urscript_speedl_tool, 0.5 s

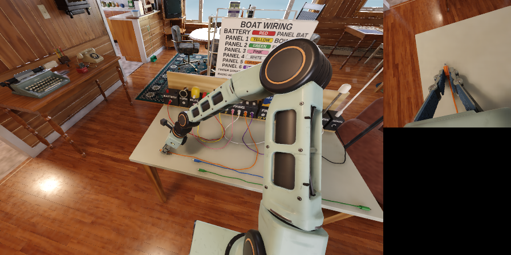R -141 613 437, -47 87 12, 25 0 97, 13. Base. Camera 637, 0 72 70, 100 0 0

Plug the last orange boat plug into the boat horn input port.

speedl(in_tool([0.043, 0.068, -0.073, -0.15, 0.03, 0.32]), a=5)
rq_move(240)
set_base([0.000, 0.000, 0.000])
